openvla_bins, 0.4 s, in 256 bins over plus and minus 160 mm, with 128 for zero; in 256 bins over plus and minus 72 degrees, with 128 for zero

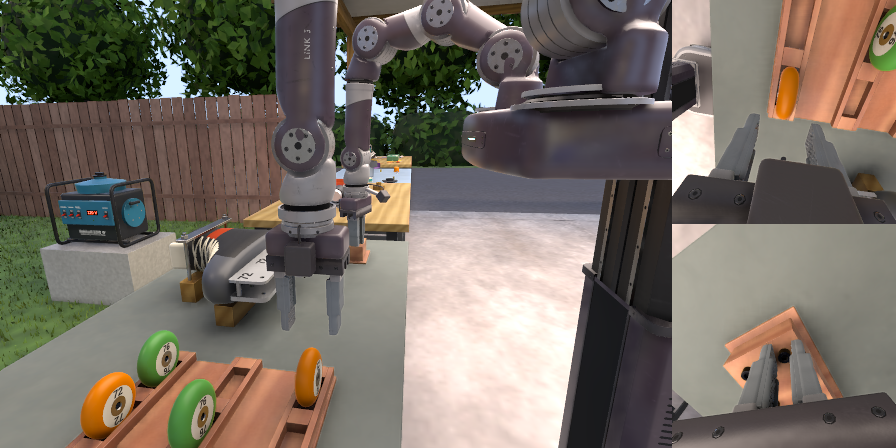R 56 45 1002, 2 97 25, -51 23 -83, 18. L -32 124 477, 2 97 25, -98 -3 20, 52. Base. Camera 353, -2 -97 -25

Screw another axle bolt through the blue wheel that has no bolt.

128 122 126 128 128 128 0 128 128 128 128 128 128 141 128 128 128
